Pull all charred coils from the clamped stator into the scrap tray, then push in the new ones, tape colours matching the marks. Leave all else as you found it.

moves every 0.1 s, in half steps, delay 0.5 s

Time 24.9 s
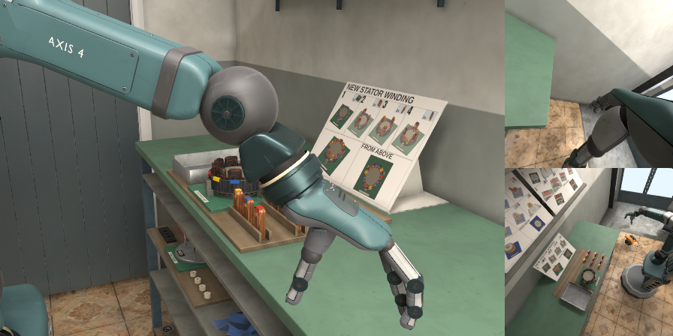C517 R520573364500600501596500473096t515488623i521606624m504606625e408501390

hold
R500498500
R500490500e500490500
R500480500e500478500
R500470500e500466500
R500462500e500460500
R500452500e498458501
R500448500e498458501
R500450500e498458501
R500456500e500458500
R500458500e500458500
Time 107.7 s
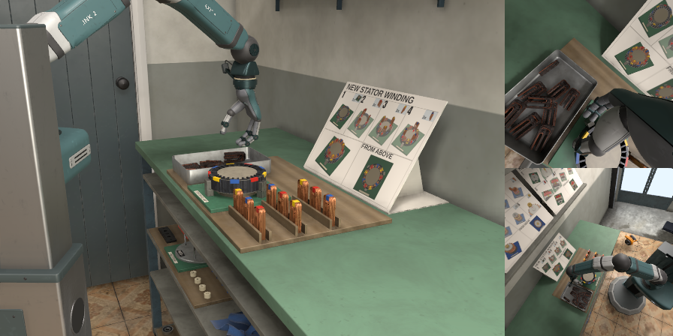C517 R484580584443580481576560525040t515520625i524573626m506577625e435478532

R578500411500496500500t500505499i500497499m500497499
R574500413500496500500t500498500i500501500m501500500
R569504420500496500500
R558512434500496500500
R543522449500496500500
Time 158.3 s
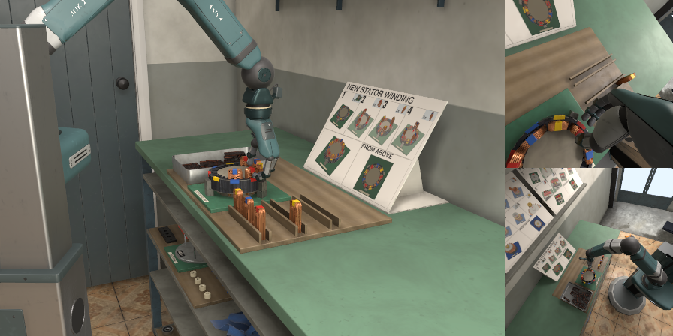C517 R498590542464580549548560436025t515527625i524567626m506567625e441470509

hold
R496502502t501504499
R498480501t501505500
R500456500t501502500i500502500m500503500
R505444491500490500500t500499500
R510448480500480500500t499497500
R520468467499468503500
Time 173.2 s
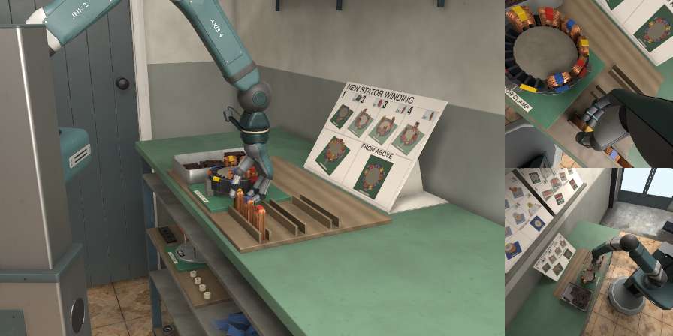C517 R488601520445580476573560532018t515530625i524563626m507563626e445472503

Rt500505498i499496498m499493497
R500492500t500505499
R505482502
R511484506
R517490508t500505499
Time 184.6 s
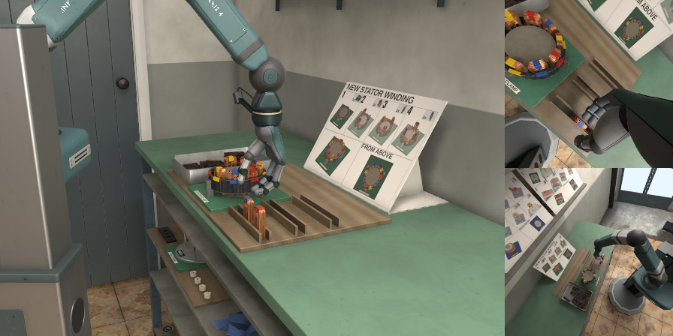C517 R494588506445580476573560532030t515524625i524569625m507569625e442466495

R498520501t500506500i500495500m500495500
Rt500505500i500495500m500495500
R500502500t500505500i500495500m500495500
Rt500502500i500499500m500499500
Rt501505498i500498499m500498498
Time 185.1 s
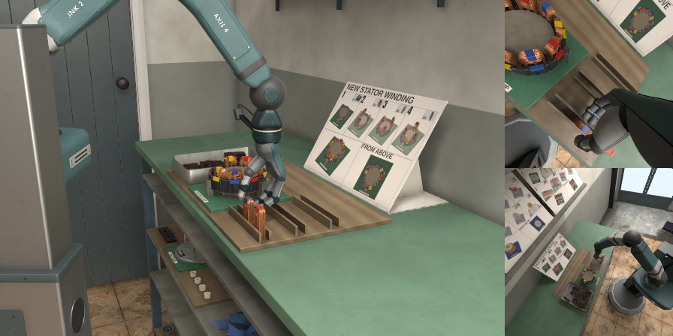C517 R494598506444580476573560531028t515526625i524568625m506568625e447472496

Rt501509497i499496499m499496498
Rt501510497i499495498m499495498
Ri499494498m499493498
hold
Rt501506498
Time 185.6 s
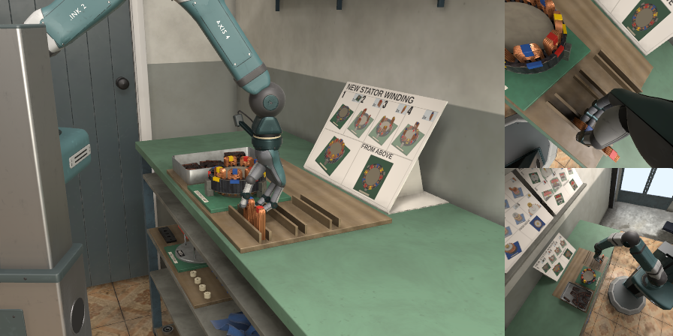C517 R494601506445580476574560532016t515531625i524562626m507563626e448473496

R503492501
R506484504
R511484506
R517488508
R516488506t500505499m500496498
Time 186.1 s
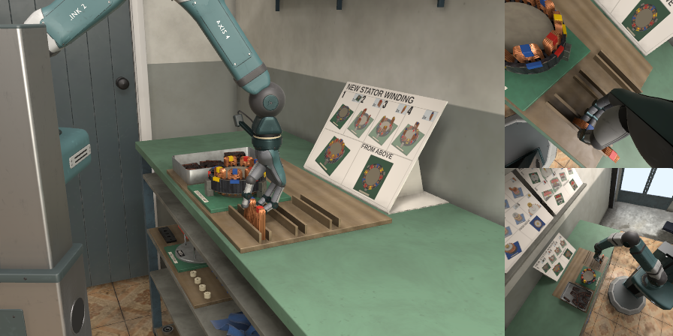C517 R495601506445580476574560532012t515535624i524562625m506563625e448473496

R513482505
R508458503
R503436501t500506499i500496499m500497499
R498422501500498500500
R497420503500496500500
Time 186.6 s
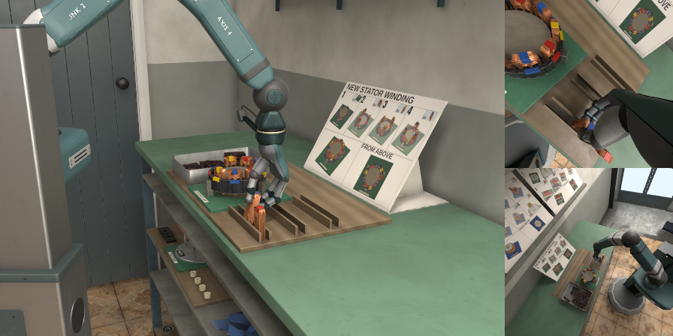C517 R497598507445580476574560532008t516537623i523560625m506560625e448473496

R494438516500486500500t500507498i499495499m500495499
R487460530500474500500
R480482547499458503500m500495498
R473494561499444503500
R468500570500436500500
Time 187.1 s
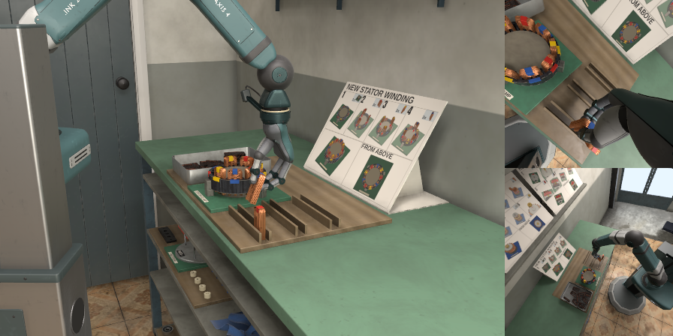C517 R499585508445580476573560532008t515537624i524559625m506560624e442467496

R463500572500432500500
R463500572500430500500
R463500572500430500500
R465500571500432500500
R462500570500430500500
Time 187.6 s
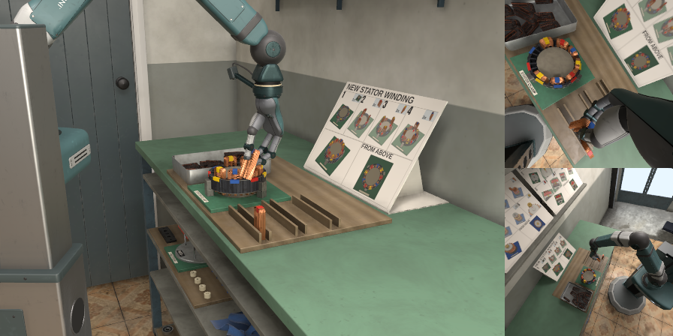C517 R495575517455580460560560553007t515537624i524559625m506559625e436462500

R462500570500430500500
R463500568500432500500
R463500568500432500500
R463500568500430500500
R463500568498430501500
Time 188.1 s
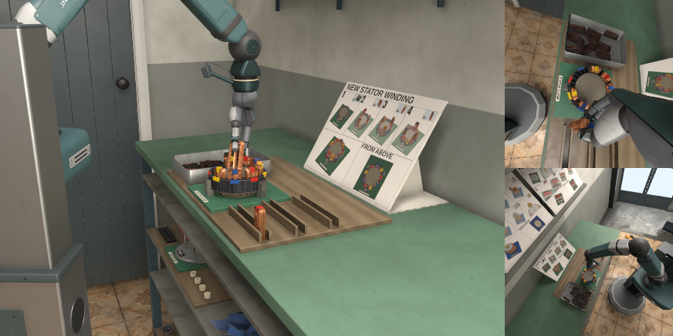C517 R486576535489580441516560578007t515537624i524559625m506559625e430461510

R465500562498434501500
R470500554500442500500
R476502544500454500500
R485514529500470500500
R493524514500484500500
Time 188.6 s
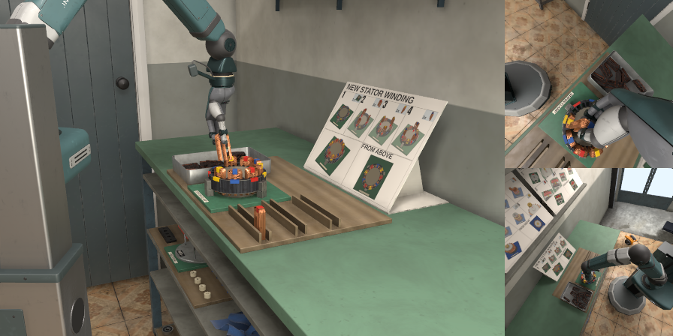C517 R476576554528580447464560571007t515537624i524559625m506559625e423461518

R498520505500492500500
hold
hold
hold
hold
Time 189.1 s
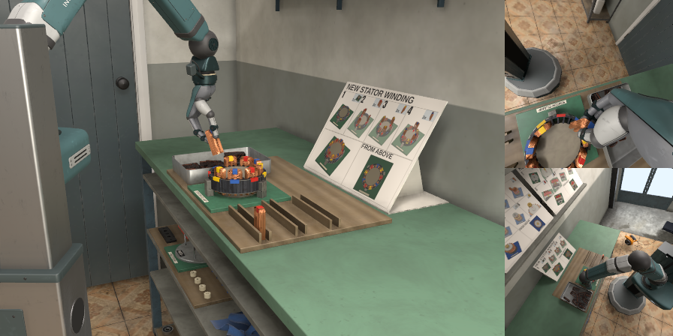C517 R470577568549580465435560546007t515537624i524559625m506559625e420462524

R500512500500502500500
R500524500
R500528500500502500500
R500526500
R500522500
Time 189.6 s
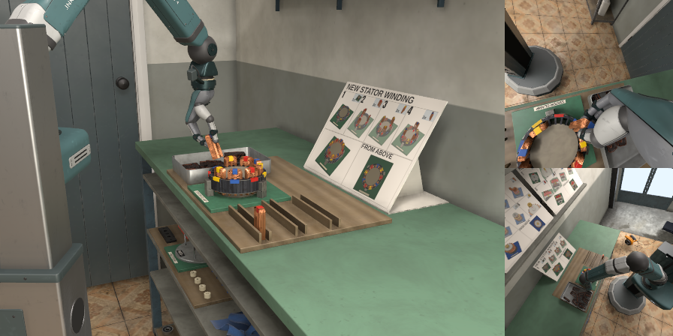C517 R469579569550580467433560544007t515537624i524559625m506559625e420463526

R501518497
R504516498
R502516499
R502510499
R501506497
